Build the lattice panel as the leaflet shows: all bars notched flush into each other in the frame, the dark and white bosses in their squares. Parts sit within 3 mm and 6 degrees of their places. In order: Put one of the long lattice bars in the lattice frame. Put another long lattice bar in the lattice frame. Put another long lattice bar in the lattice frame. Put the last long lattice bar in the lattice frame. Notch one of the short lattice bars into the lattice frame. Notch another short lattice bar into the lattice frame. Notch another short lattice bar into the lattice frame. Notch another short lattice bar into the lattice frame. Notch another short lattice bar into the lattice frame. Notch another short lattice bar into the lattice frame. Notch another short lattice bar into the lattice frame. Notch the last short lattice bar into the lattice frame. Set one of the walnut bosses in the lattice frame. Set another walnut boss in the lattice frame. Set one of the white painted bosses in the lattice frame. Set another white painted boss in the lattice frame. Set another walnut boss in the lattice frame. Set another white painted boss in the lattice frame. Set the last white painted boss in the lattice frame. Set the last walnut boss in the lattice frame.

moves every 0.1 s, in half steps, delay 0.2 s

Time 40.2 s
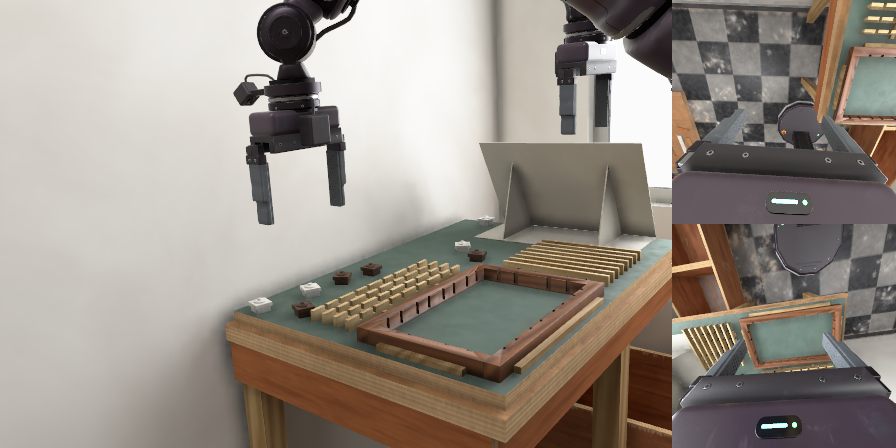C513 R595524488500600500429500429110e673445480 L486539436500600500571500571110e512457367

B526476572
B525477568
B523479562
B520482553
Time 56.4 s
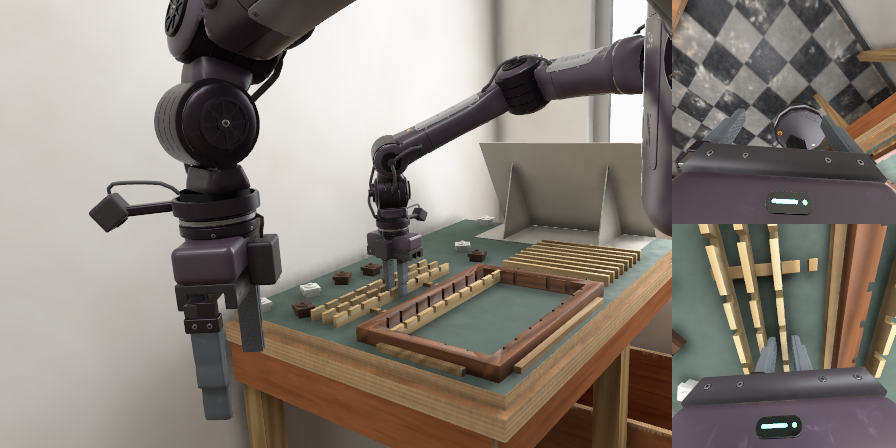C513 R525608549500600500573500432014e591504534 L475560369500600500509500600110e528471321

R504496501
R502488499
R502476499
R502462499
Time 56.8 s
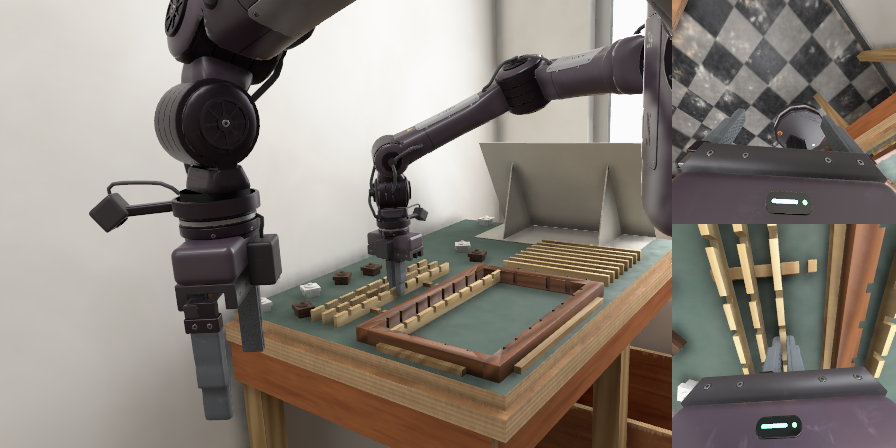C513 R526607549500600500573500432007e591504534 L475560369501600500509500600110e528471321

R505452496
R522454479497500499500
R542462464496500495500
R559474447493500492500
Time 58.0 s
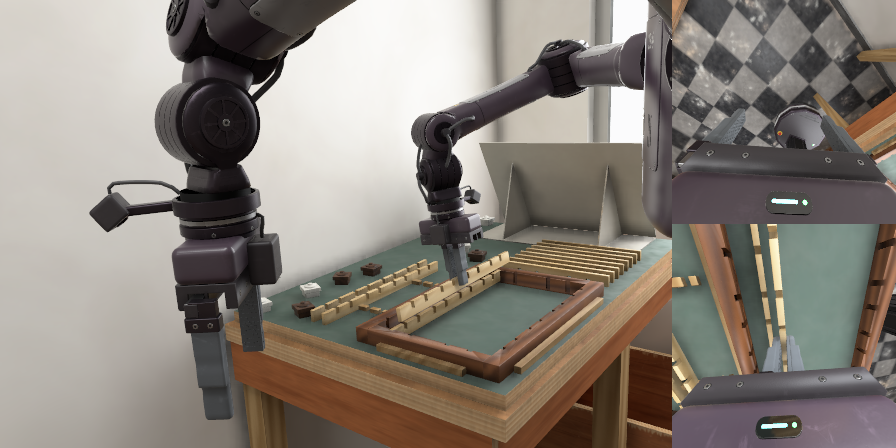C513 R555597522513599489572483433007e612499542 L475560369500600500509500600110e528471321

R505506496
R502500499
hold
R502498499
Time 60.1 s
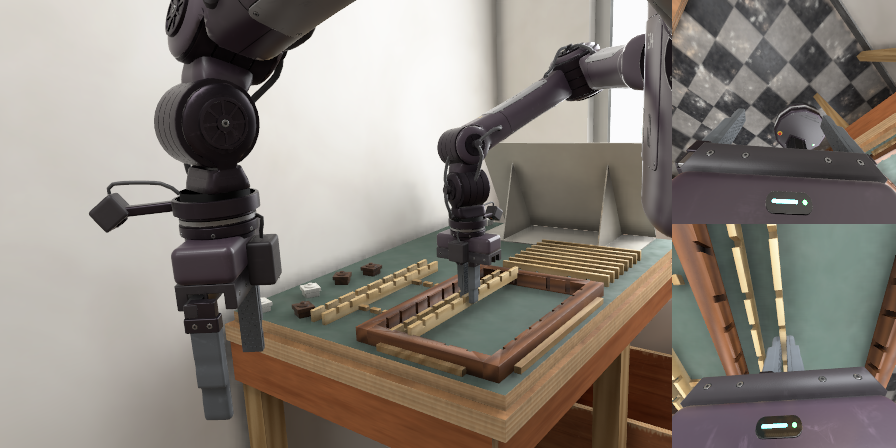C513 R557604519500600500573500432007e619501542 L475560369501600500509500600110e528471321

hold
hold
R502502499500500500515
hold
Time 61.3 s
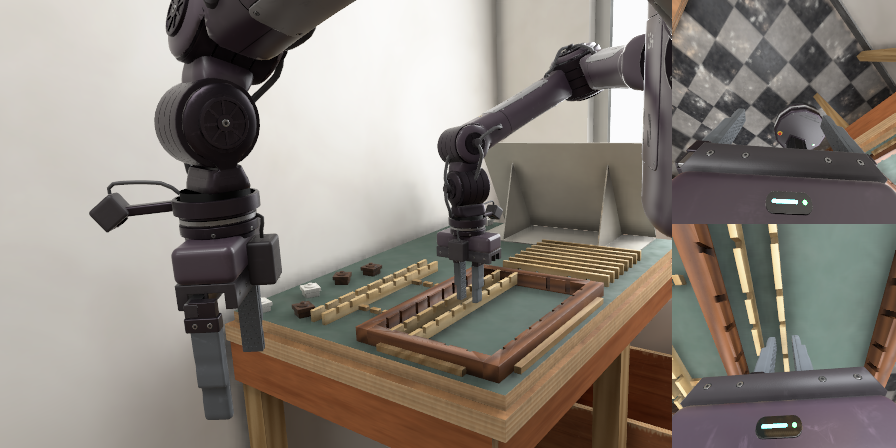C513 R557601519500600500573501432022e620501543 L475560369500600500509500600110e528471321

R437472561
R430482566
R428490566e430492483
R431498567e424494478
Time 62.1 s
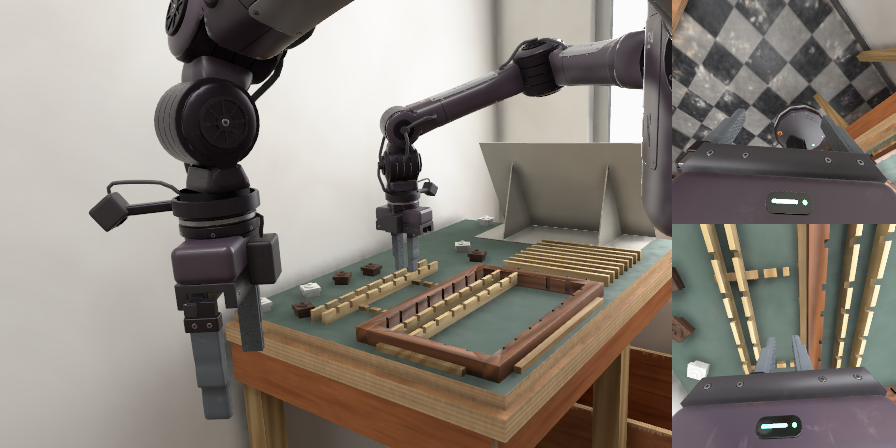C513 R529594545500600500573500432022e600497538 L475560369500600500509500600110e528470321

R475526526
R491516512
hold
R504498499500500500500
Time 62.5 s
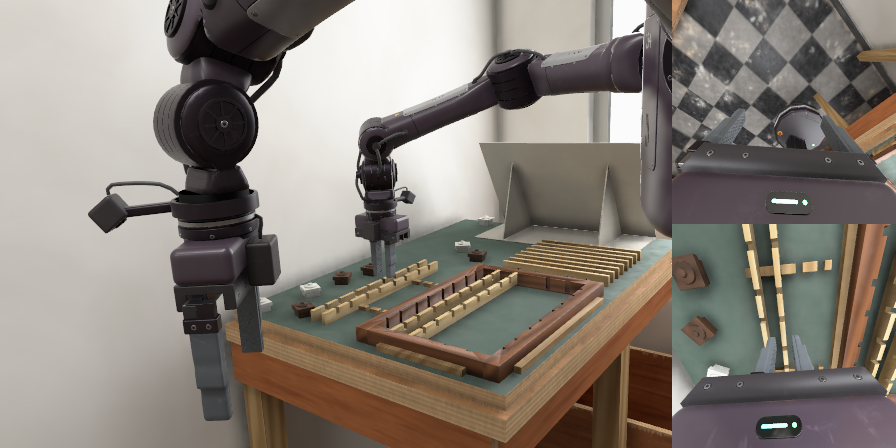C513 R520599553500600500573500432022e586502531 L475560369501600500509500600110e528470321

hold
hold
hold
hold
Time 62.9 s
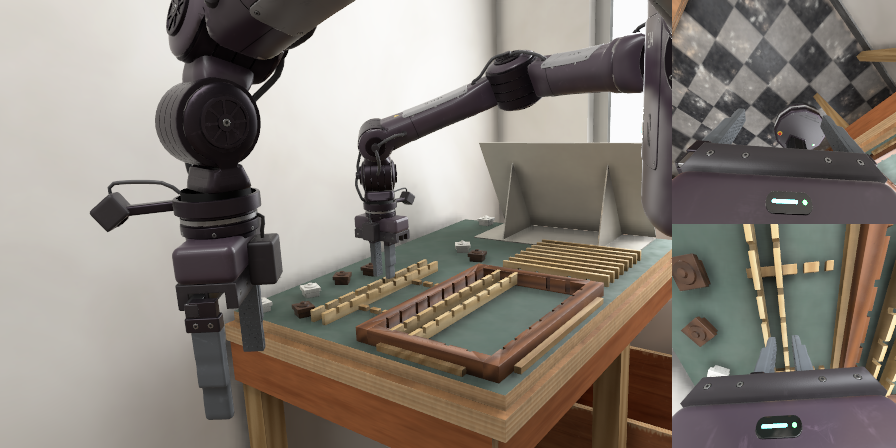C513 R520599554500600500573500432022e585502531 L475560369500600500509500600110e528470321

R506516500
R506534500
R504540501
R504532499
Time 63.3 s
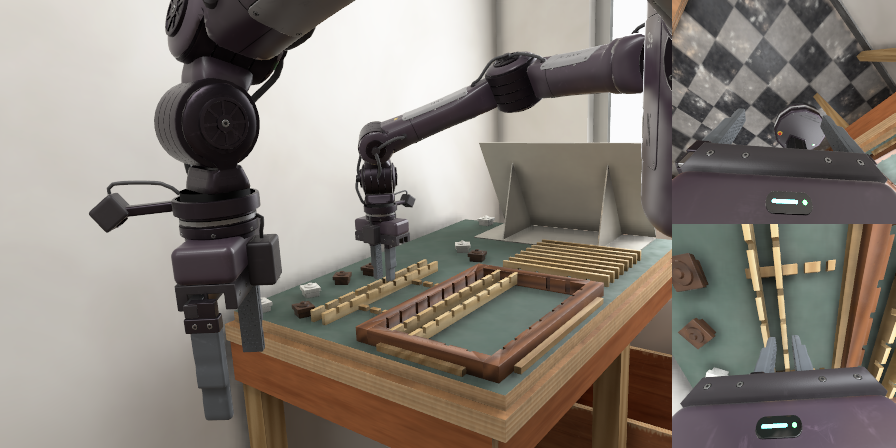C513 R520602554500600500573500432022e585503531 L475560369500600500509500600110e528470321

R504518499
hold
hold
R504498499500500500478
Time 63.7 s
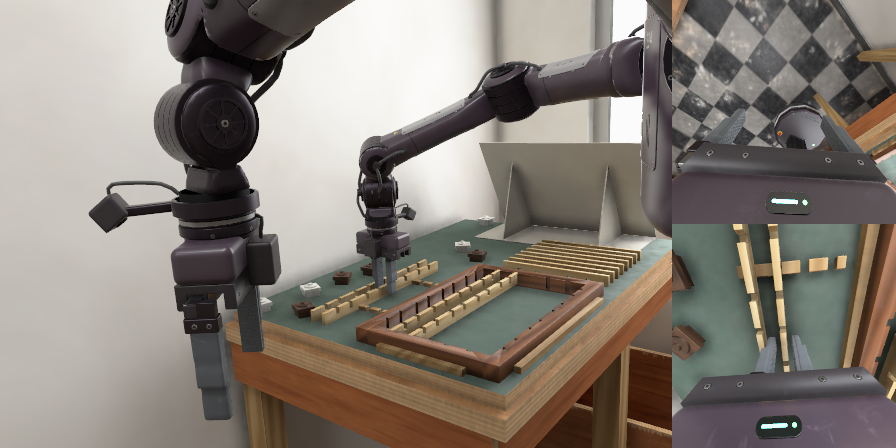C513 R520608554500600500573500432022e584507529 L475560369501600500509500600110e528470321

hold
hold
hold
hold
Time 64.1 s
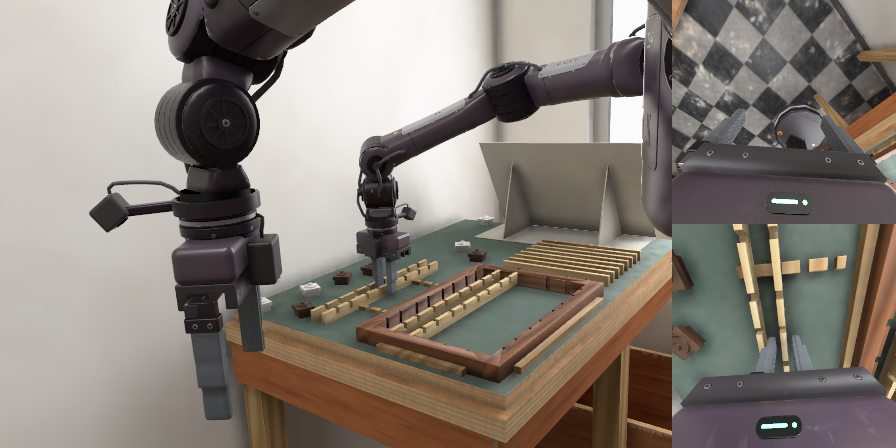C513 R520608554500600500573500432022e584507529 L475560369500600500509500600110e528470321

hold
R504496499
R504486499
R502474499
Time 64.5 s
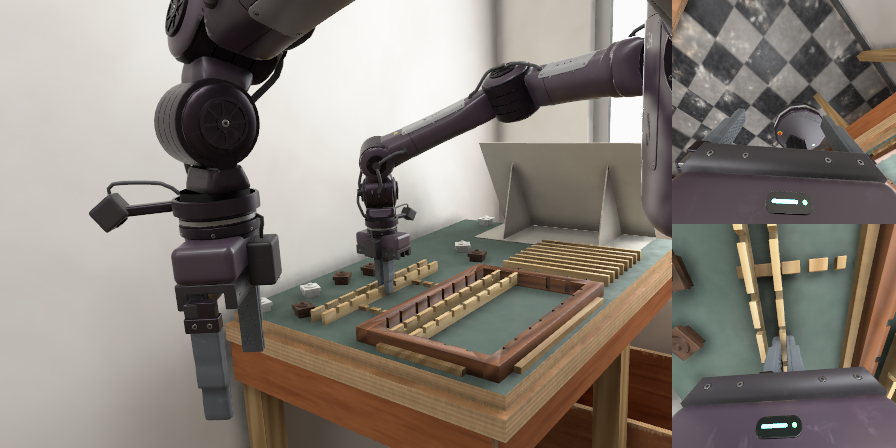C513 R520608554500600500573500432007e584507529 L475560369500600500509500600110e528470321

R502462499
R506452494
R524452479499500498500
R543460461497500497500e540470524
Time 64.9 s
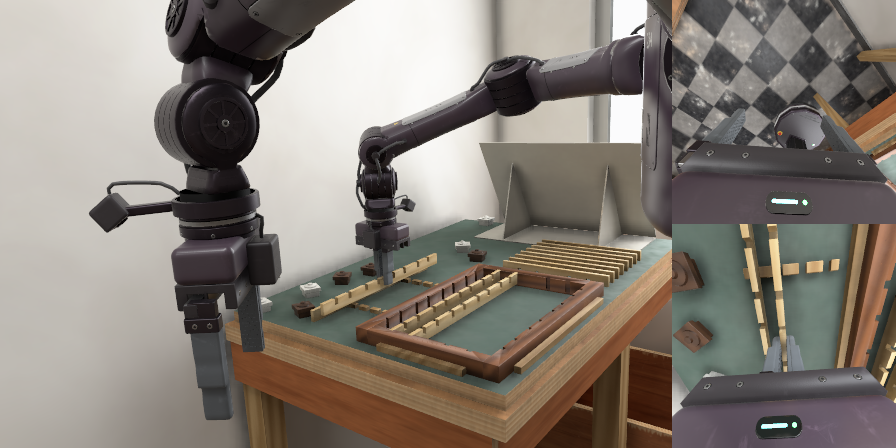C513 R520602554500600500573500432007e585504530 L475560369501600500509500600110e528470321

R563472443494500496500
R577482432494500494500
R581488429494500494500
R578492427494500494500e553494517
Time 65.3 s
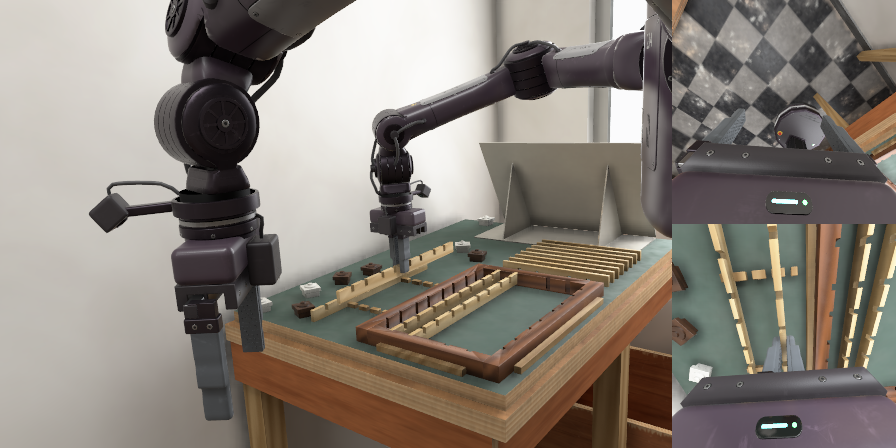C513 R530594544503600498573497432007e596498536 L475560369501600500509500600110e528471321

R580498427493500492500e542486510
R580500427493500492500e542490510
R580502427494500494500e541498507
R580508427494500494500
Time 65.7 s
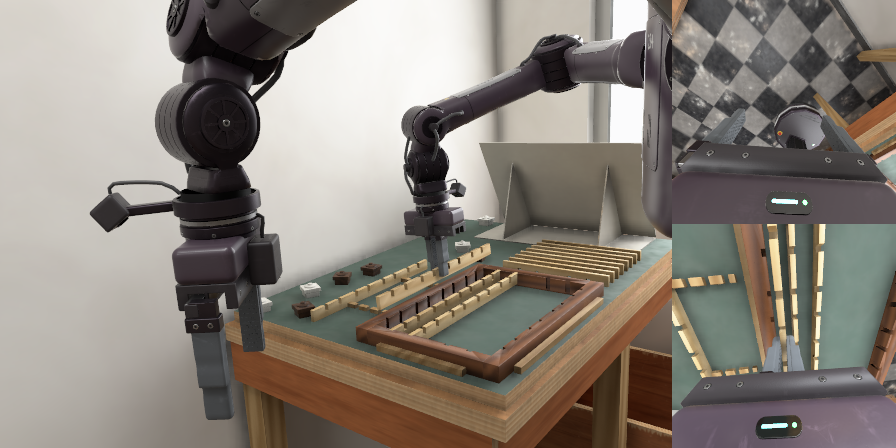C513 R548593528507600494573490432007e609496541 L475560369501600500509500600110e528471321

R576512428494500494500
R570516434494500494500
R553522451494500496500
R534524471497500497500
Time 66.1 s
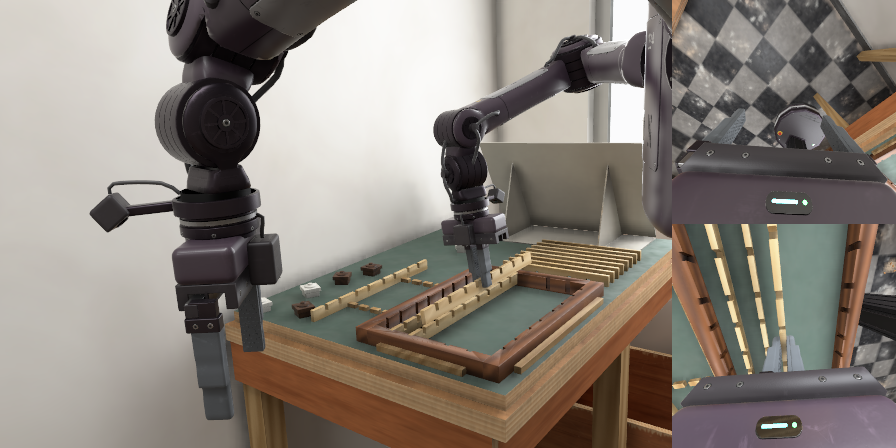C513 R565595513512599489572484433007e619497543 L475560369500600500509500600110e528471321

R518516485
hold
hold
hold
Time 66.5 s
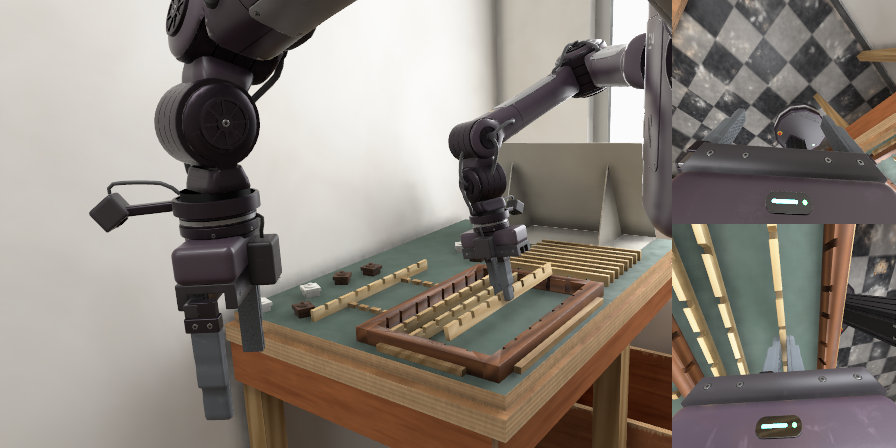C513 R571600507514598487572481433007e622499543 L475560369501600500509500600110e528471321

R502506499
R502514499
R499510496
R496502495
R496502499
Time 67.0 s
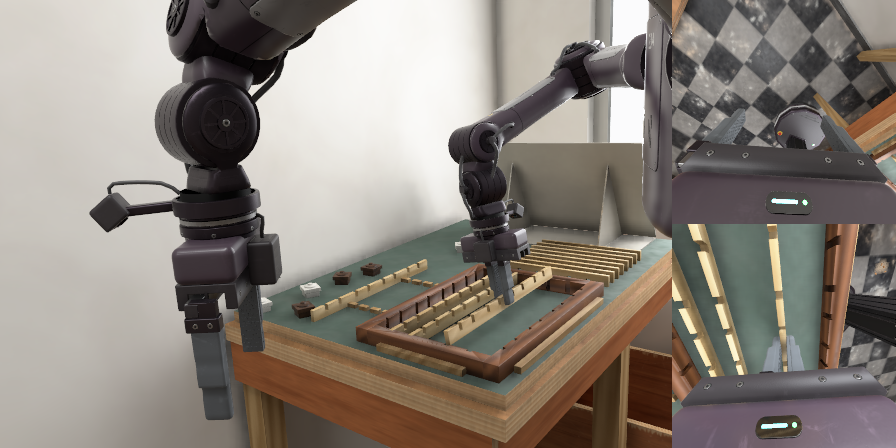C513 R571601507514598487572481433007e622500543 L475560369500600500509500600110e528471321

R498504505503500503500
R501508502510500511500
R505506496517500517500
R504504499515500518500
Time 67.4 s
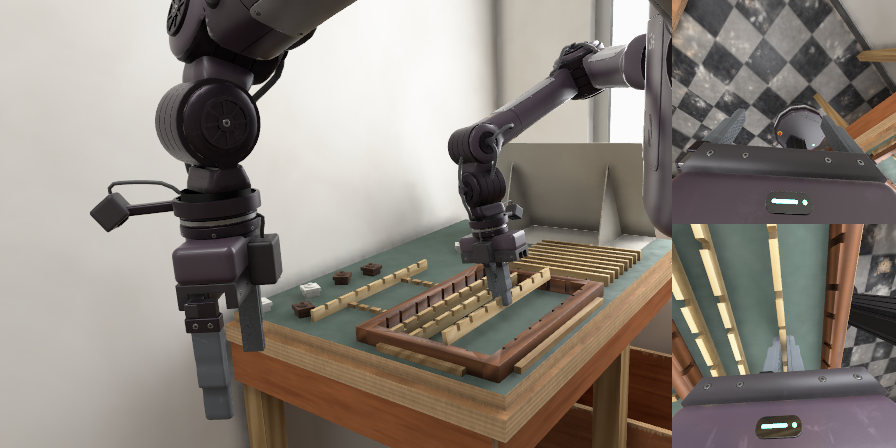C513 R570602507512599489572484433007e621500543 L475560369500600500509500600110e528471321

R504504499511500513500
R504502499506500506500
hold
hold
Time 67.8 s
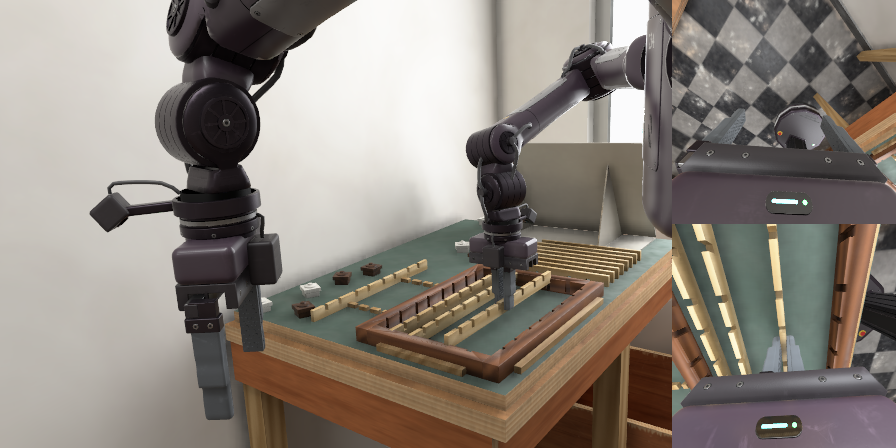C513 R570603507500600500573499432007e626501543 L475560369500600500509500600110e528471321

hold
R502508499
R502516499
R502518499
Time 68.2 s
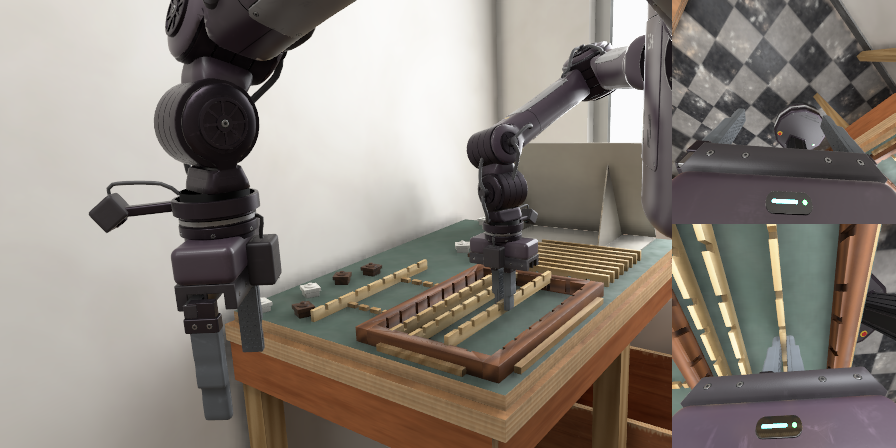C513 R570604507500600500573500432007e626501543 L475560369501600500509500600110e528471321

R502516499
hold
hold
R502502499501500502515
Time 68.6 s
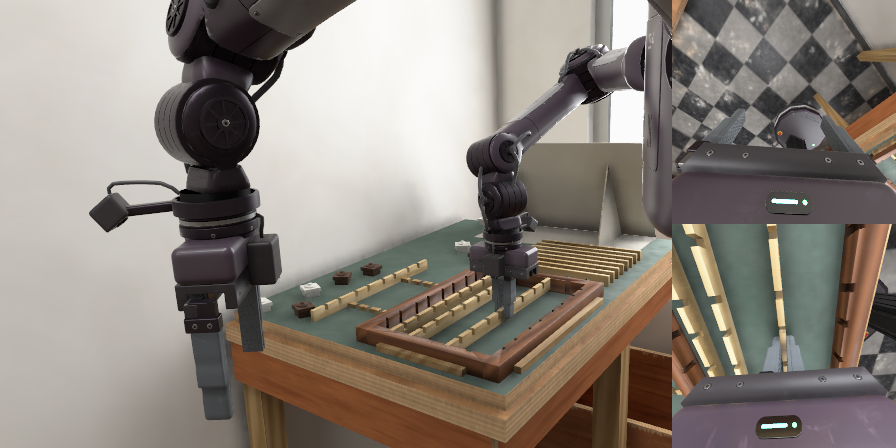C513 R570607507500600500573500432007e624502543 L475560369500600500509500600110e528471321

hold
hold
hold
hold
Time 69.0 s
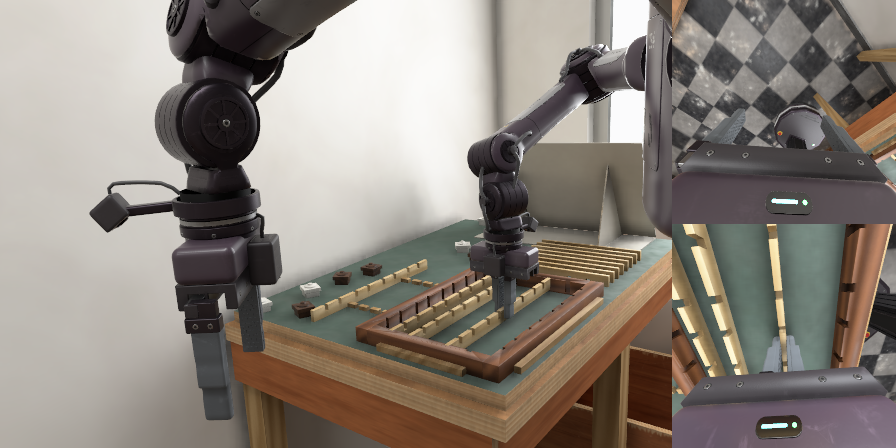C513 R570607507500600500573500432012e625502543 L475560369500600500509500600110e528471321

hold
R504494499
R502478499e497488499
R499458503
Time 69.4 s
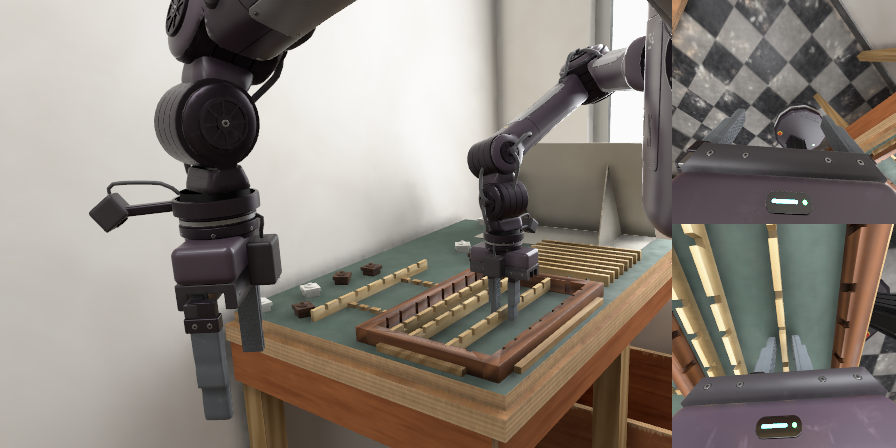C513 R570608507500600500573500432022e625503543 L475560369500600500509500600110e528471321

R486450516
R470450530
R449458548
R433470562
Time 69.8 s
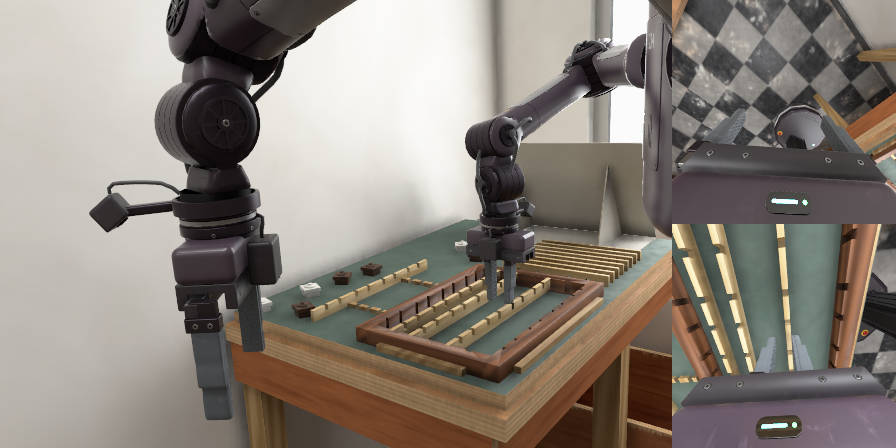C513 R568599509500600500573500432022e627500543 L475560369500600500509500600110e528471321

R427480569
R427486569e445488494
R427490569e440486492
R427494569e434492488
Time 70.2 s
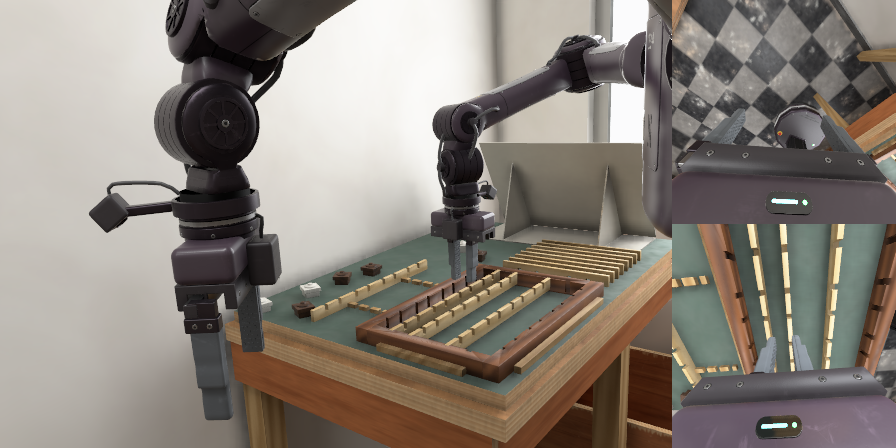C513 R553593523500600500573500432022e621497543 L475560369501600500509500600110e528471321

R427496569e428496483
R428500571
R428506571
R427510569
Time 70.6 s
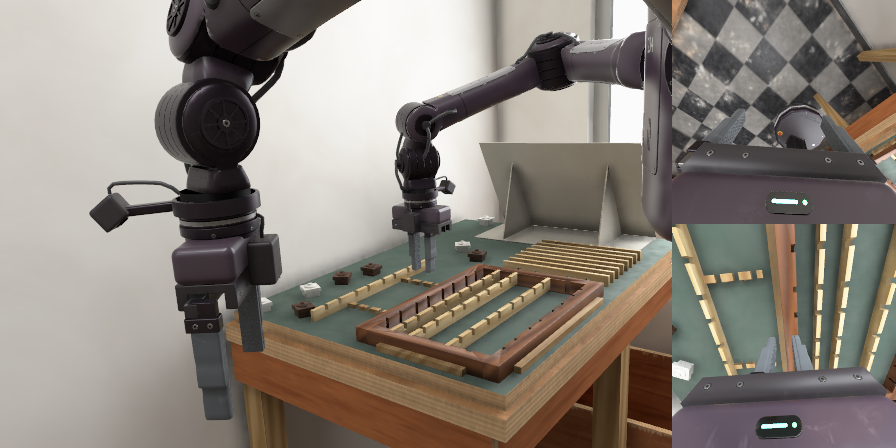C513 R536592538500600500573500432022e607495540 L475560369500600500509500600110e528471321

R430516566
R437522561502500499500e394524436
R455524546
R470522528
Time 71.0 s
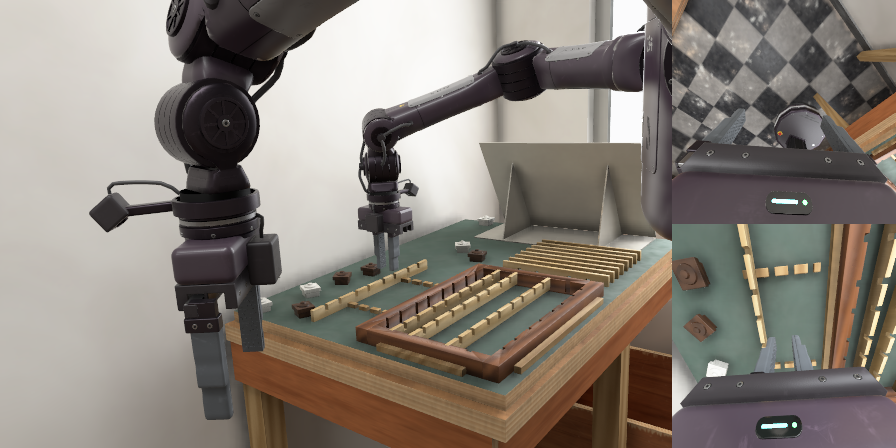C513 R520595553500600499573499432022e589498533 L475560369500600500509500600110e528471321

R492516513
R501504504
R506500500501500502500
hold
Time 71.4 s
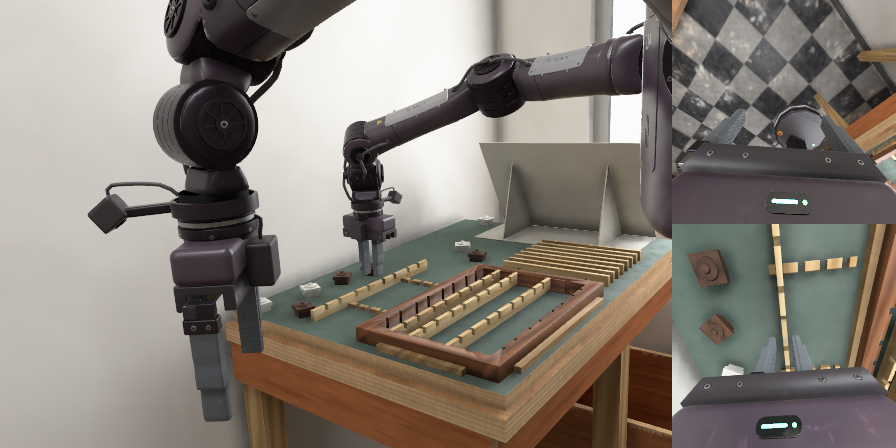C513 R514599559501600500574499432022e575504523 L475560369501600500509500600110e528471321

hold
hold
hold
R508498497
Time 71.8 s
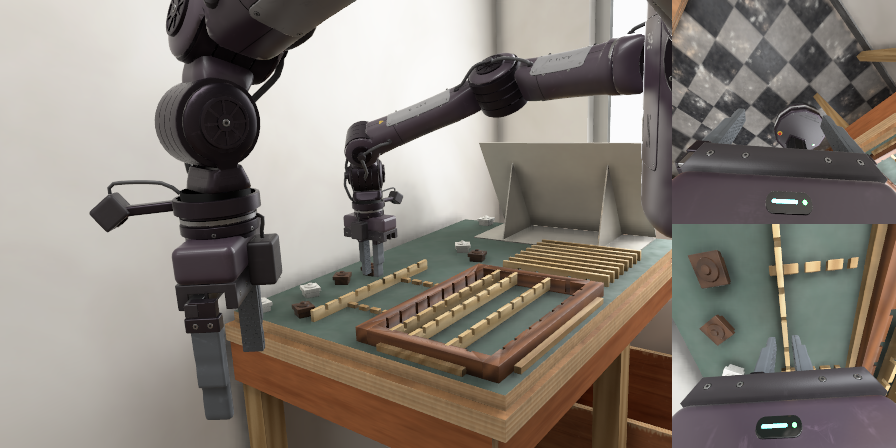C513 R514599559500600500574500432022e576504523 L475560369500600500509500600110e528471321

hold
R508498497
hold
hold
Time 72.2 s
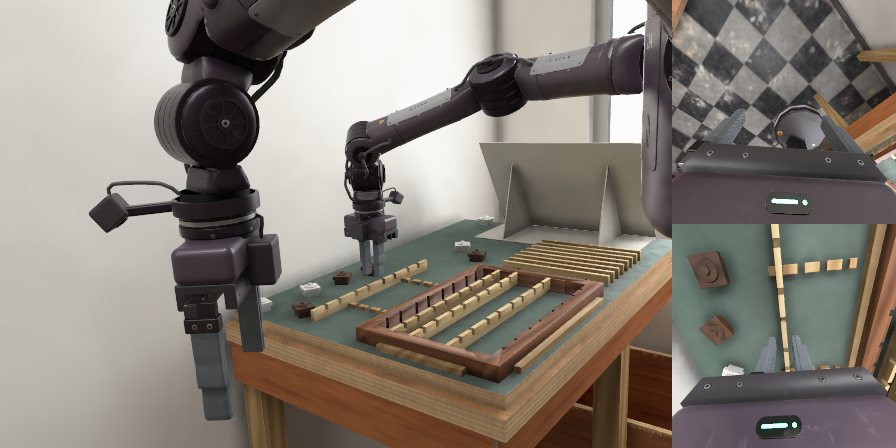C513 R514600559500600500574500432022e576503524 L475560369500600500509500600110e528471321

hold
R506516498
R508534499
R508538499
R504530501
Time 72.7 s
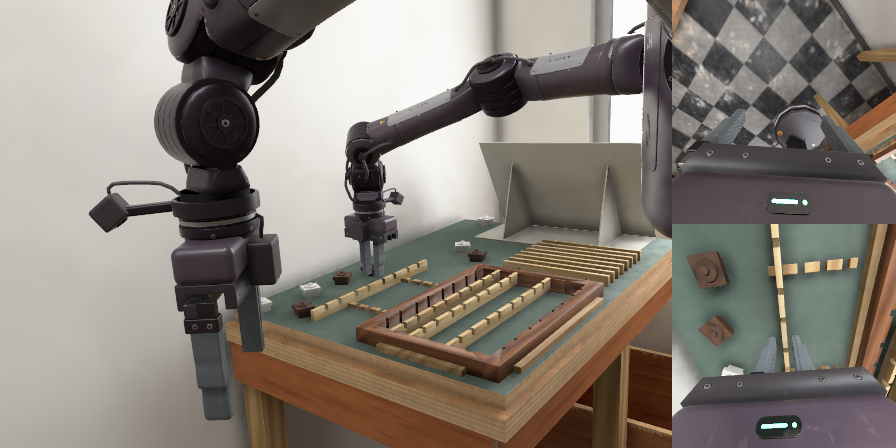C513 R514601559500600500574500432022e576504523 L475560369500600500509500600110e528471321

R504518499
R505504496
hold
R506496498500500500478
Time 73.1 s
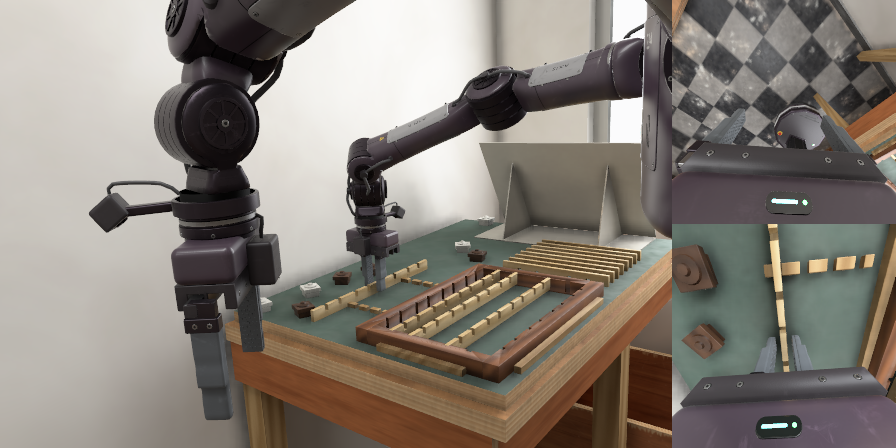C513 R515608559500600500574500432022e574509521 L475560369501600500509500600110e528471321

hold
hold
hold
hold
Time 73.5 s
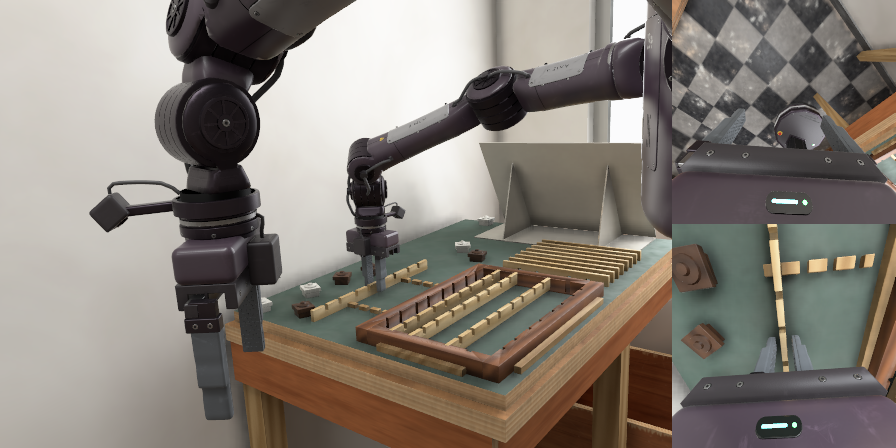C513 R515608559500600500574500432022e574509521 L475560369500600500509500600110e528471321

hold
R506496498
R506488498
R506476498
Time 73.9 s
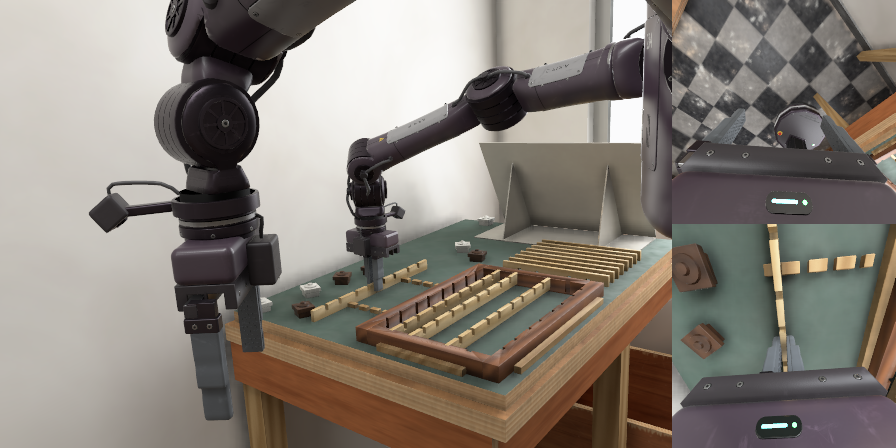C513 R515608559500600500574500432007e574509521 L475560369500600500509500600110e528471321

R506460498
R509452495
R525454480499500498500
R541462462497500497500
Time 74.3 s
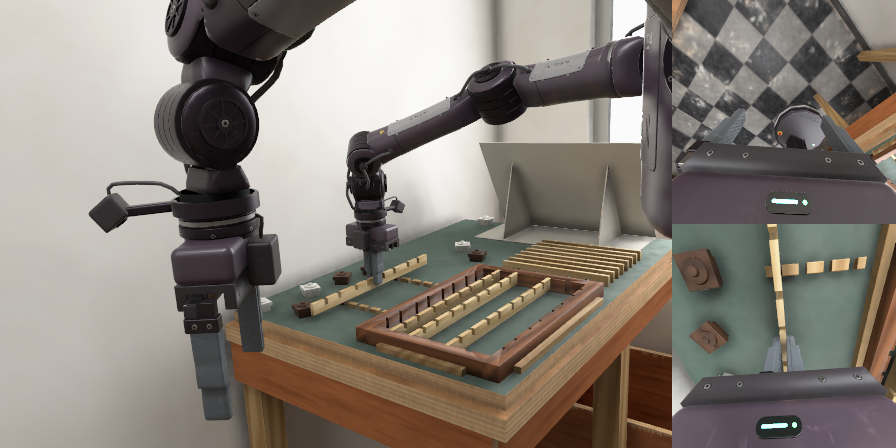C513 R515603559500600500574500432007e576506523 L475560369501600500509500600110e528471321

R559470447495502498500
R573480436494500496500
R575486431496500495500
R574490429496500495500e560488525
